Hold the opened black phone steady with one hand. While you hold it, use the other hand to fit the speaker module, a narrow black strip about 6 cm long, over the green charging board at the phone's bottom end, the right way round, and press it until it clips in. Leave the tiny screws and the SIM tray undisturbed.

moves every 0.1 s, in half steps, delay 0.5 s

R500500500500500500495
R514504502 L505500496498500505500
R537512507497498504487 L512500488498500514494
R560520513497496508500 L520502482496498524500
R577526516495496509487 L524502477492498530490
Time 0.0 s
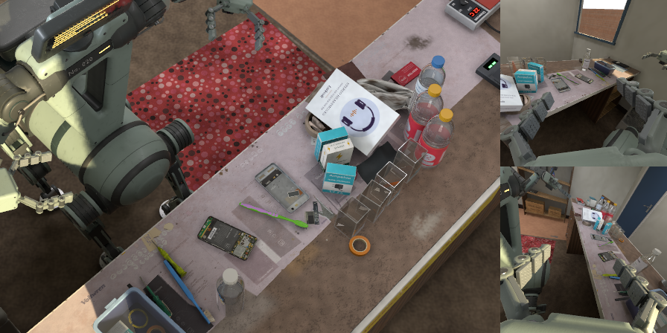C560 R398859450584531544549490413116e310912451 L495863548503516401409459491116e453916648

R586528518495496509500 L525502474494498534500
R591528518495496509488 L526502472494496534495
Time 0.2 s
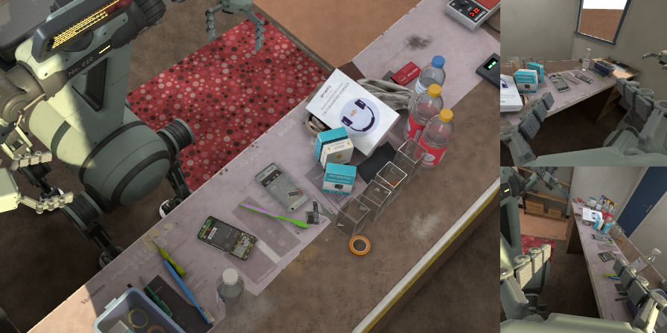C560 R400859451584531544549490413115e310912451 L496863548503515401410458491116e454916648

R586528516495498507500 L527500474493496532500
R579528513496498506500e524446457 L526500476493498532500
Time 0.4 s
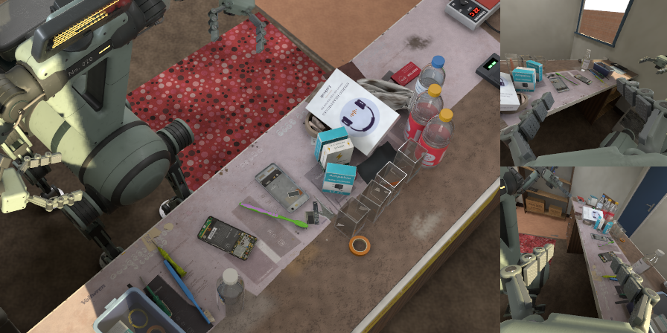C560 R406861452582534545551491414103e310908448 L498863546502514401414450491115e455914649

R578526514496498506492e563488456 L524500477493498532496
R585526515496498506500e596518456 L525502474493496532500
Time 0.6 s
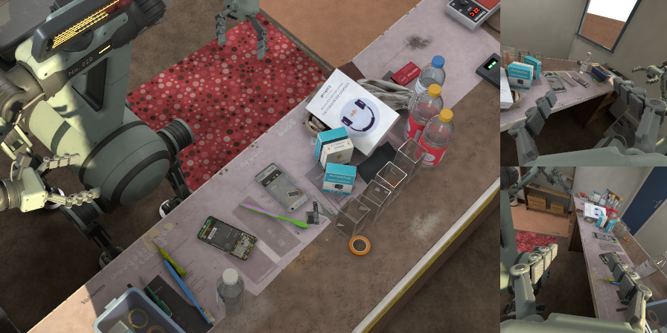C560 R416865454580538546553491416095e310902444 L501863543500512401421439492106e458912650

R589528519495498509488e607524460 L526502472493496532496
R589530519495496509500 L526502472492498535500
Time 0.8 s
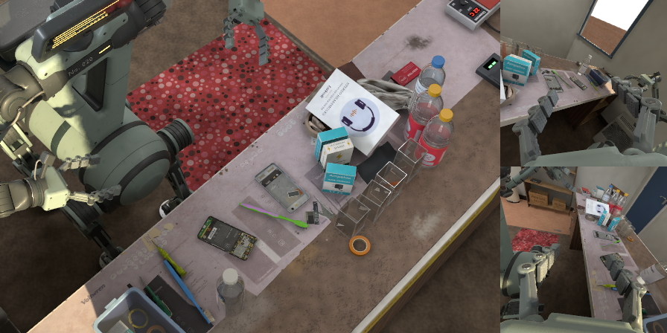C560 R425868456578542547555491417086e310893439 L504863539500510400430429493102e460910651

R589528519495496509488 L527500474492498535496
R590528517495498509500 L527500474494496534500
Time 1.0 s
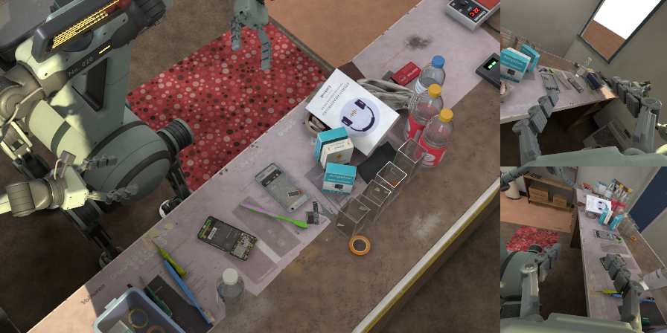C560 R434871457576545547556492418081e317891434 L506863537500508400440420494098e463908651

R590528517495498507489 L527502474494496534496
R589528519495496507500 L527502474492498535500
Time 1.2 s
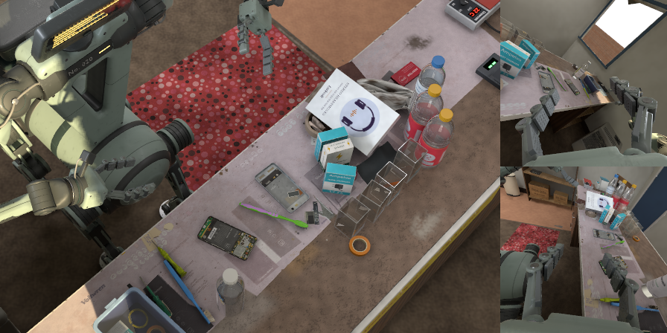C560 R444874459574548548558493419073e329894429 L509863533500505400450413496095e465905652

R589528519495496509489 L527500474492498535497
R591530518495498509500 L527500474494496534500
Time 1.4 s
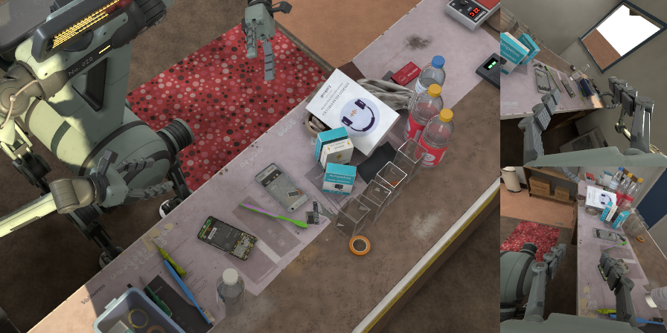C560 R456878462570552548560494420061e342896426 L513863529500502400466406498090e468903652

R591530518495498509489 L527500474493496532496
R588528517495496509500 L529502473492498535500
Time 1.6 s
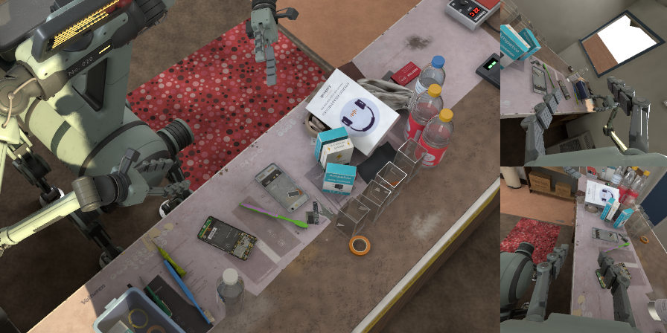C560 R464881463568555548561494421056e353897425 L516863527501500400476403499087e471900652

R588528517495496507489 L527502474492498535496
R591528518495496507500 L527502474494496534500
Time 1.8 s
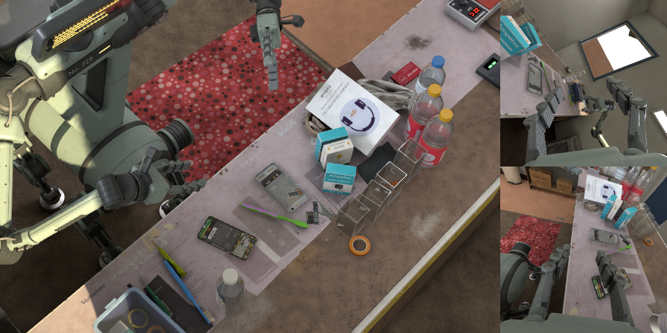C560 R473884465565558549563495422048e364897425 L519864524502498400489401502083e475898651

R587532520495498509492 L527500474494498534496
R576542523495498509500 L527500474494498534500
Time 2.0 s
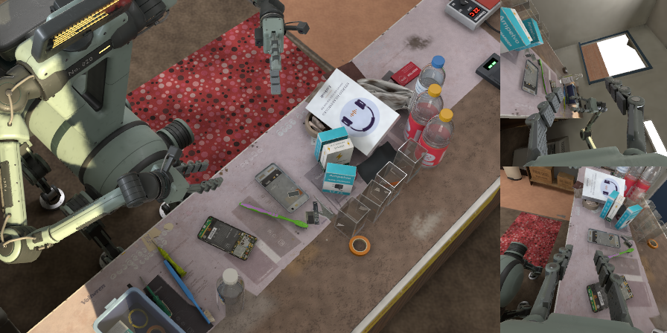C560 R486888467562562549564497423037e375896426 L523864520504495400506400505079e478896650

R560550522495498507500 L526500476492498530500
R539546521495498504500 L520502482494498525500
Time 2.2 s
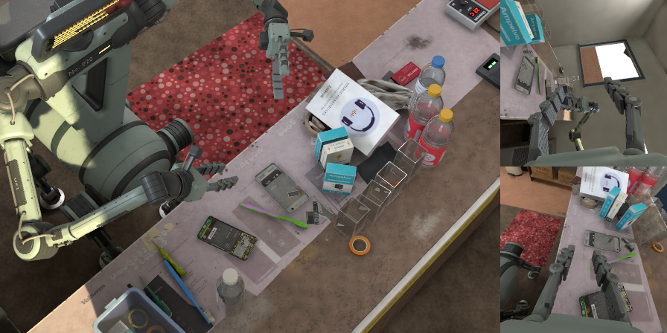C560 R493891469559564549566497425032e384894428 L525864518505493400516402507075e481893649

R523536516 L514502487497498517500
R511522510 L507500492500498509500
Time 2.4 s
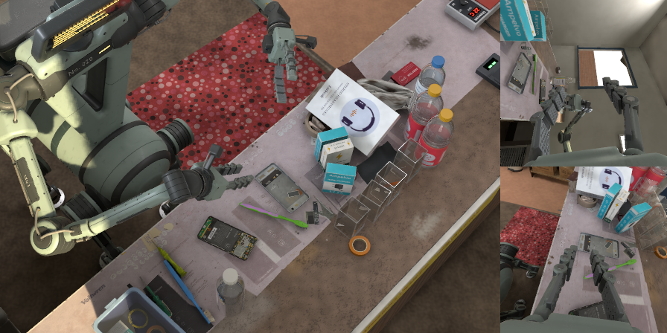C560 R503894471556567549567499426024e394892431 L528864515506492401529405510071e485891648

R504512505500500500500 L505500496500498504500
hold
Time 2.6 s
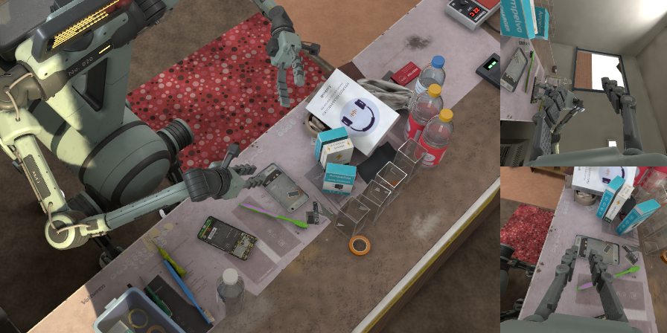C560 R511901474553570548568499427024e400892434 L531864511509490401542410513071e488889646

R501502502
hold
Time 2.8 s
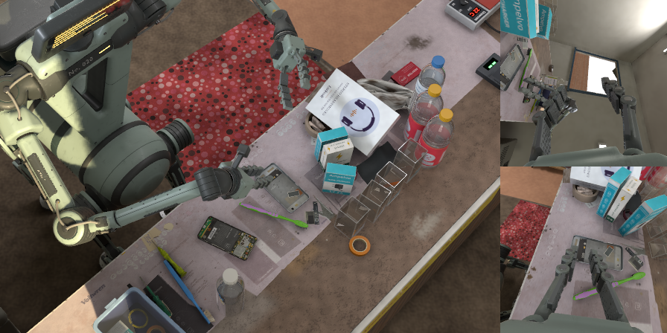C560 R512904475552570548568499427024e402893436 L532864510509489401547413514071e489888645

hold
hold
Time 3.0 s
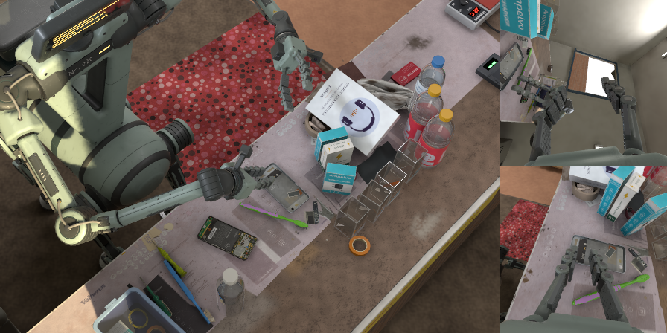C560 R513905476552571548568499427024e403894436 L533864510511490401549414514071e490887645

R500502500
R500506500
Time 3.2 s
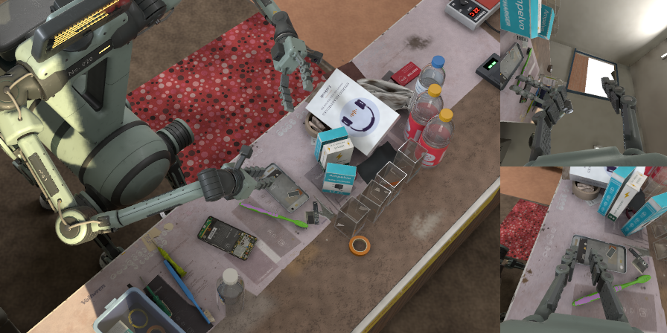C560 R513906476552570548568499427024e403894436 L533864510511490401548414514071e490887645

R501510502
R501512502
R499514503
R499514503
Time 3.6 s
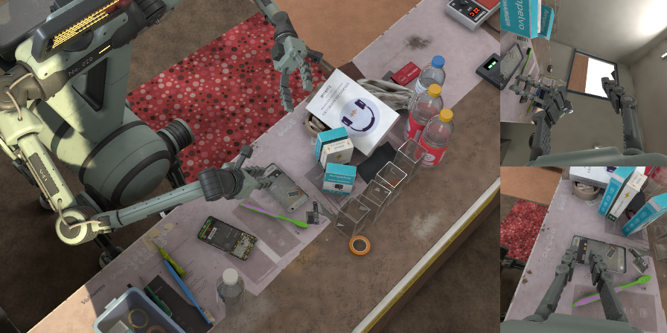C560 R513906476552570548568499427024e403894436 L533864510511490401548414514071e490887645

R501512502
R500512500
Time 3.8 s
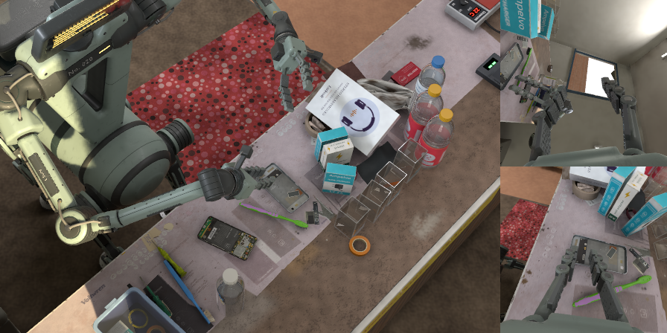C560 R513906476552570548568499427024e403894437 L533864510511490401548414514071e490887645

R500510500
R500508500
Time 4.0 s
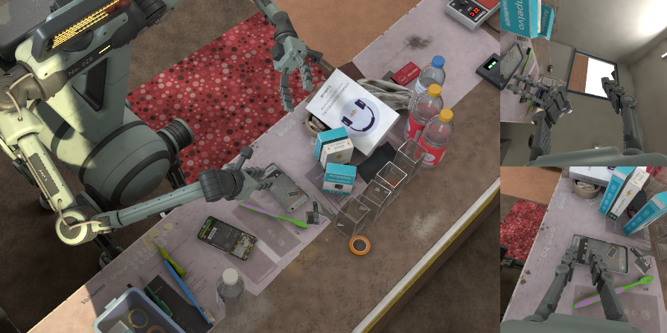C560 R513908476552570548568499427024e402895437 L533864510511490401548414514071e490887645

hold
R500502500
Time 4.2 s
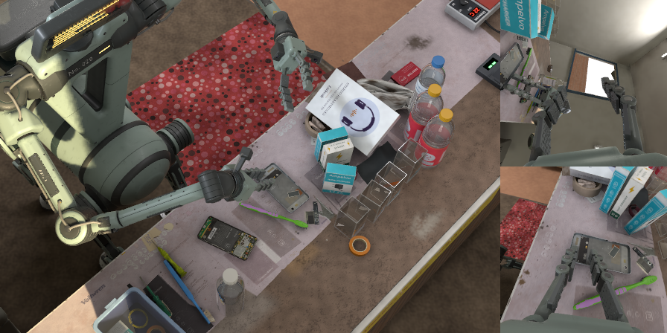C560 R513909477552570548568499427024e402896437 L533864510511490401548414514071e490887645

R500502500500500500493
hold
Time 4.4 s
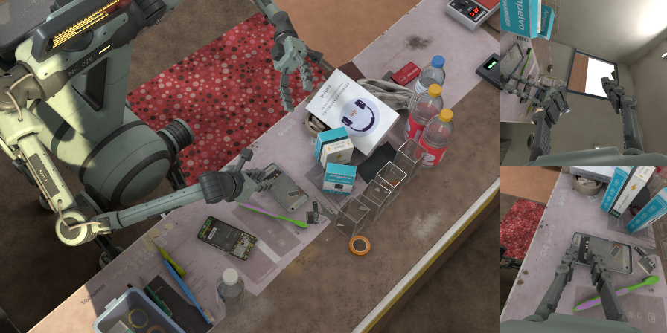C560 R513911477552571548568500427024e402896437 L533864510511490401548414514071e490887645

hold
hold
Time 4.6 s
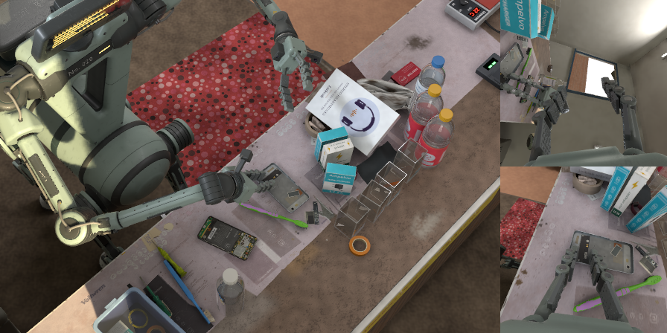C560 R513911477552570548568499427024e402897437 L533864510511490401548414514071e490887645

hold
hold
hold
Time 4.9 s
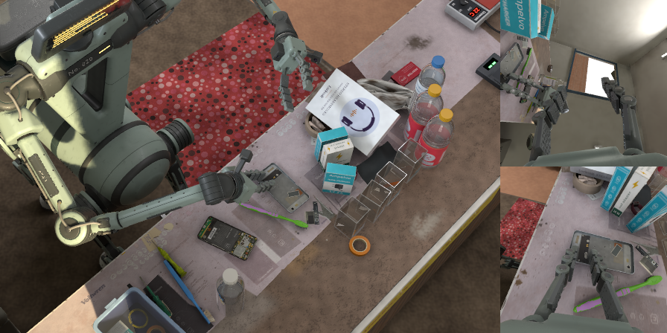C560 R513911477552570548568499427024e402897437 L533864510511490401548414514071e490887645

hold
R500478500 L483506484498500505500
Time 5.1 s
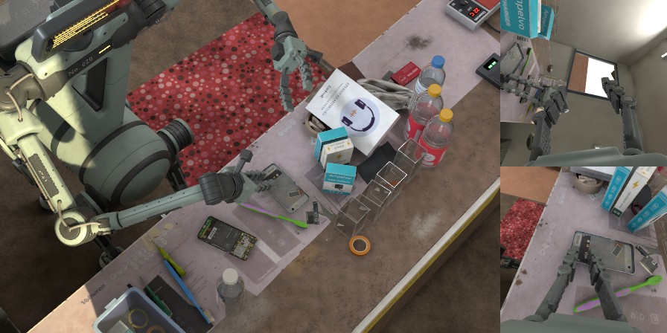C560 R513911477552570548568499427018e402897437 L533864510511490401548414514071e490887645

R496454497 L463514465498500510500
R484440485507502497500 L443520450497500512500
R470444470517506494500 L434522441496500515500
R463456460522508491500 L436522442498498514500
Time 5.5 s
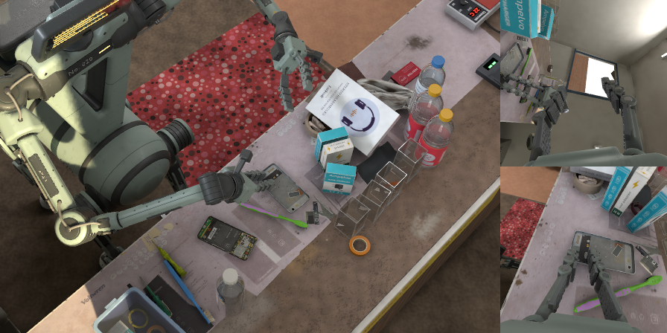C560 R513911477552570548568499427018e402897437 L533864510511490401548414514071e490887645

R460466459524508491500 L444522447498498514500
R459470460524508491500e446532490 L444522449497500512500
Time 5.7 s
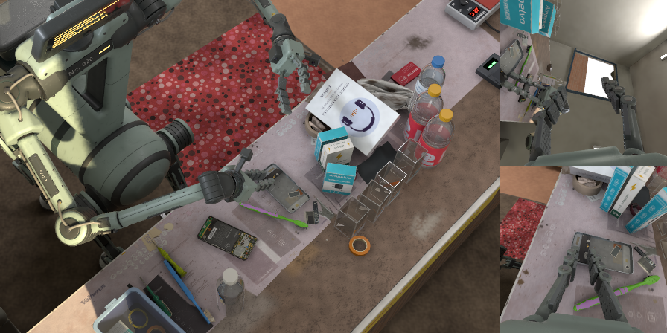C560 R513907476552570548568499427019e402894436 L529866506511489401552416515071e491886644

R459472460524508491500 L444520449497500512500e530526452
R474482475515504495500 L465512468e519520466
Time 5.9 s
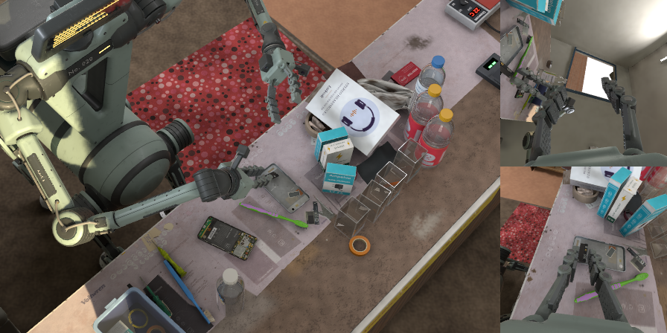C560 R510900473555566551567502425019e399894434 L522868499512488401556419516071e494886642

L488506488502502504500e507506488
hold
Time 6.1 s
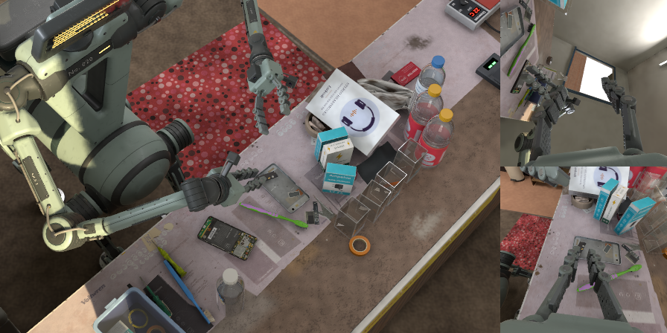C560 R505896469559559555564507424017e392897432 L515871494514488402560422518071e498886638

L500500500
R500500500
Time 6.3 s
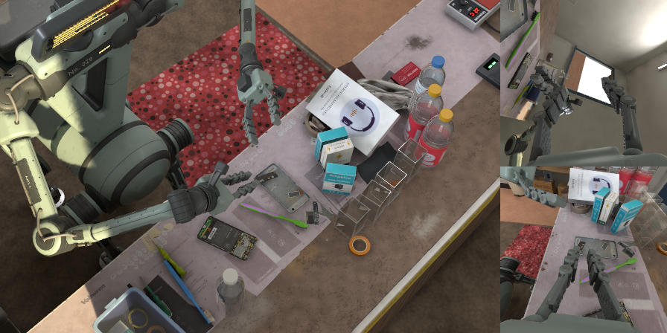C560 R500893464563552558562511422017e386900431 L509873488515487402564426519071e501889633

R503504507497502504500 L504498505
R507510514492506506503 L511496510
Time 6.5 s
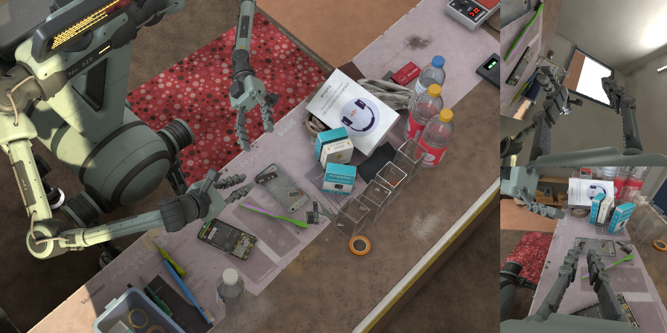C560 R499892463564550559562513422017e385901431 L508874487514488402565426519071e502890631

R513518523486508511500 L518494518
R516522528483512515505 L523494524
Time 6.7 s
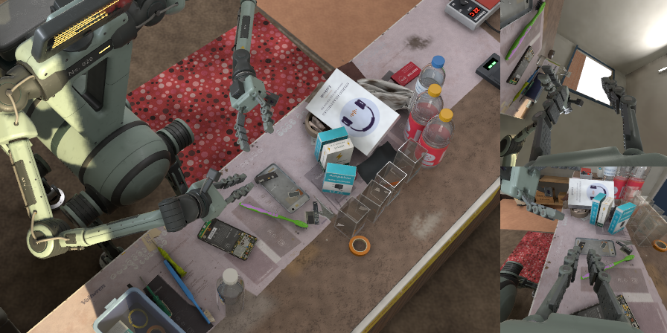C560 R499892463563550559562513422017e385901431 L508873486514488402565426518071e502890631

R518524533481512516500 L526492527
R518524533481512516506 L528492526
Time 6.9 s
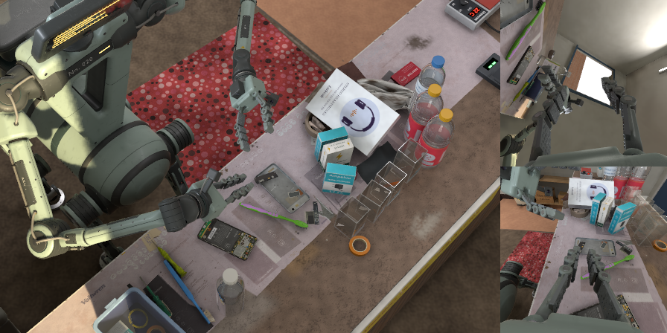C560 R500893464563552557561513422017e386901431 L508873487514488402565427518071e502889632

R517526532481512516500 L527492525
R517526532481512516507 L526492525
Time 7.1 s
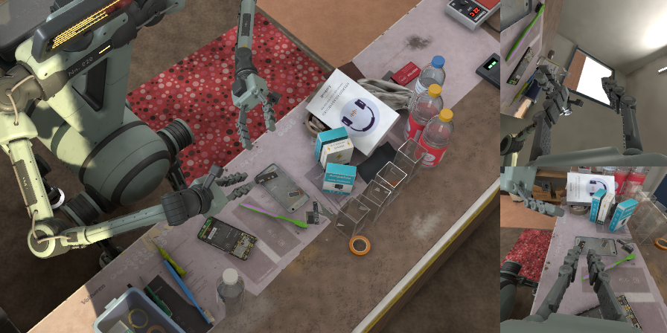C560 R501894466563557553558511420017e387899431 L510873489514488402565426518071e501888634

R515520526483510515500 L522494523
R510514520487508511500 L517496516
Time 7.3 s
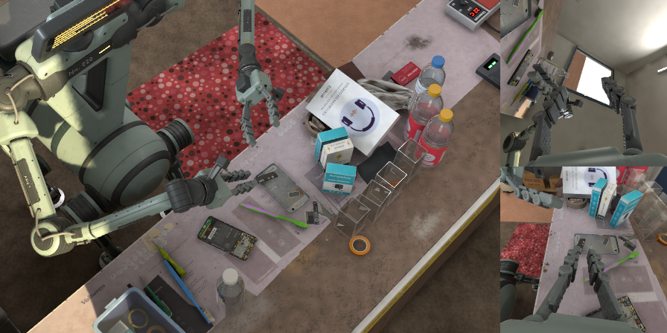C560 R503897470561564546554509416017e390896431 L513872492514488402565426518071e499887637

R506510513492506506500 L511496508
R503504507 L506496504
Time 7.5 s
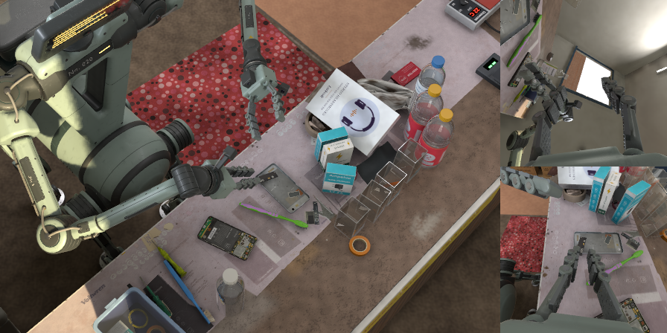C560 R505900473559571538549506413017e395893432 L516871495514488402565426518071e497886639

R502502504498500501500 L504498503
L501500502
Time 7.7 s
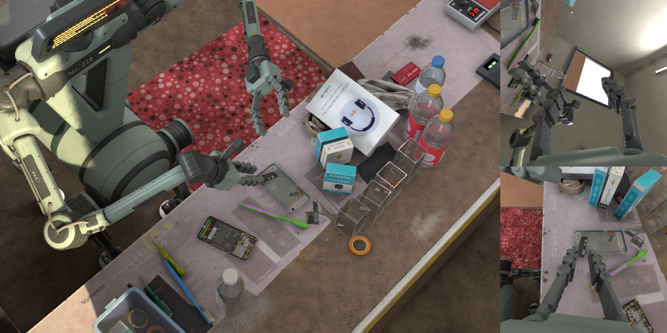C560 R507902476556577531546502411024e399891433 L518870497514488402565426518071e495886641

hold
hold
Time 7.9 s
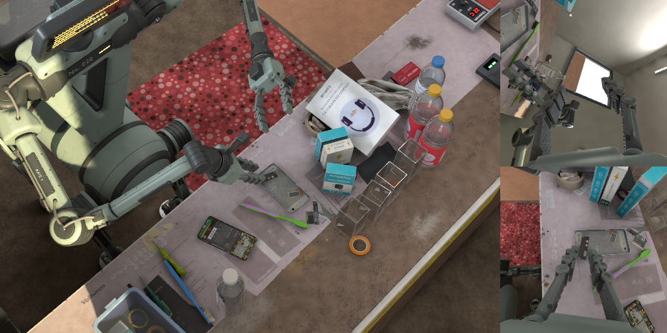C560 R508904478555579527543501410024e401889434 L520870498514488402565426518071e494886642

hold
R499504498
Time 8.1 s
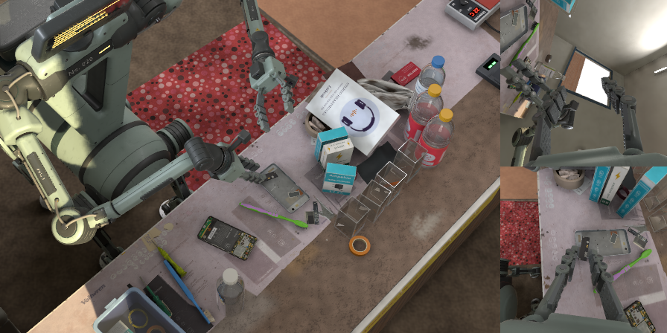C560 R508904478555580526543500410024e402889434 L520870499514488402565426518071e494886642

R498508496
R498512496503500501500
R500514496
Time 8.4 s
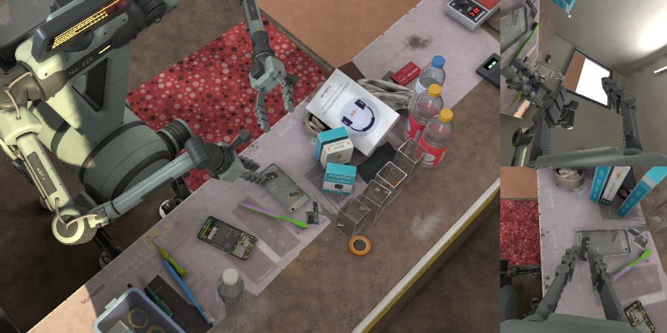C560 R508904478555580526543500410024e402889434 L520870499514488402565426518071e494886642

R500516496
R499514498
R498510501
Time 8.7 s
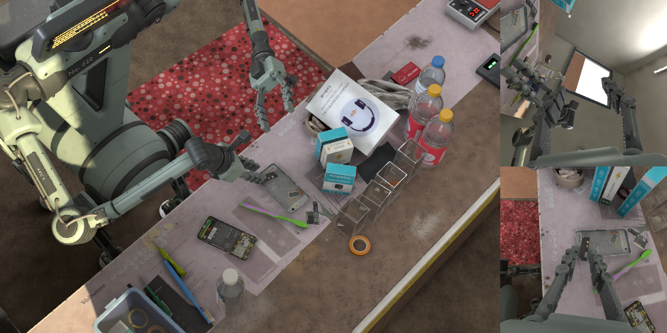C560 R508904478555580526543500410024e401889434 L520870499514488402565426518071e494886642

R498508501
R500506500
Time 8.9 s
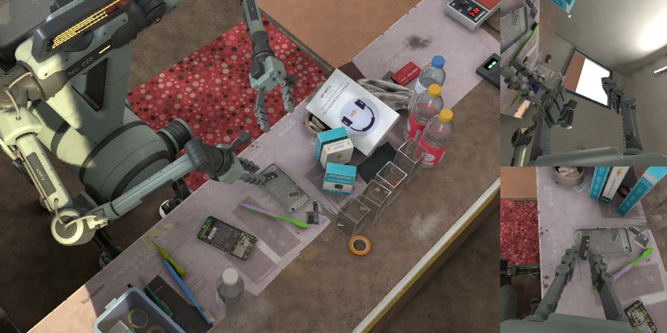C560 R508906478554580527543501410024e401890434 L520870499514488402565426518071e494886642

R500504500
hold
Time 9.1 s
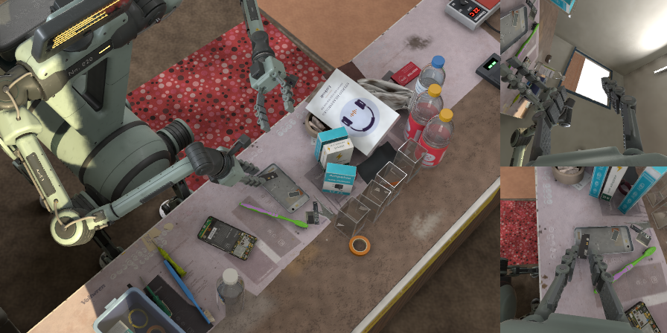C560 R508908477554580527543501410024e400891434 L520870499514488402565426518071e494886642

R499500498500500500493
hold
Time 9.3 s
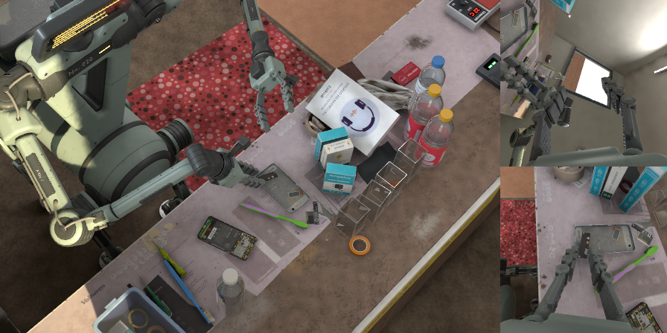C560 R507909477554580527543501410024e400892434 L520870499514488402565426518071e494886642

R500500500
hold
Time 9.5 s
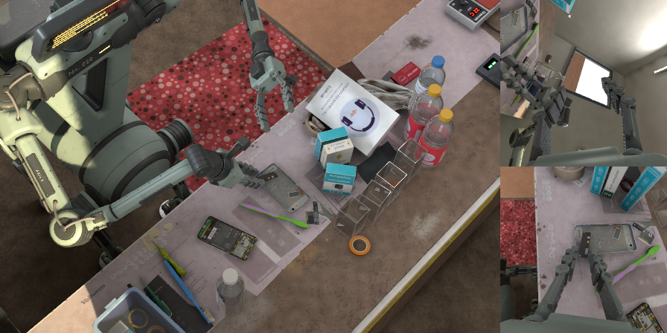C560 R507909477554580527543501410024e400892434 L520870499514488402565426518071e494886642

hold
R500500500500500500497
